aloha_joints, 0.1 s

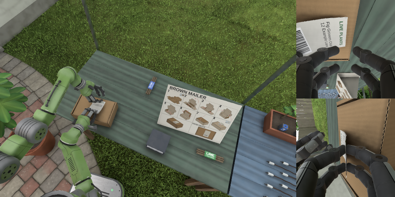R joints -44 -39 72 60 -34 -62 -103, 536 29 115, 88 0 -47, -47 0 -88, 0, tips 18 -4 145, 18 6 146, -18 5 145, -18 -4 145. L joints -7 20 49 36 66 -116 -128, 633 18 136, 9 -46 -88, 100 4 8, 22, tips 19 19 147, 18 -19 146, -18 -19 146, -18 19 147. Torso joints 775. Base. Camera 198 -378 1079, 47 9 -88, 25 -97 3
[-0.121, 0.347, 0.851, 0.631, 1.144, -2.028, -2.240, 0.17, 0.019, 0.019, 0.147, 0.018, -0.019, 0.146, -0.018, -0.019, 0.146, -0.018, 0.019, 0.147, -0.773, -0.677, 1.262, 1.055, -0.585, -1.088, -1.796, 0.00, 0.018, -0.004, 0.145, 0.018, 0.006, 0.146, -0.018, 0.005, 0.145, -0.018, -0.004, 0.145, 0.775, 0.000, 0.000, 0.000]

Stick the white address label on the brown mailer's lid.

[-0.122, 0.345, 0.828, 0.637, 1.128, -2.002, -2.262, 0.18, 0.019, 0.019, 0.147, 0.018, -0.019, 0.147, -0.018, -0.019, 0.147, -0.018, 0.019, 0.147, -0.772, -0.677, 1.262, 1.054, -0.584, -1.088, -1.797, 0.00, 0.018, 0.024, 0.126, 0.018, -0.034, 0.114, -0.018, -0.032, 0.116, -0.018, 0.035, 0.116, 0.775, 0.000, 0.000, 0.000]
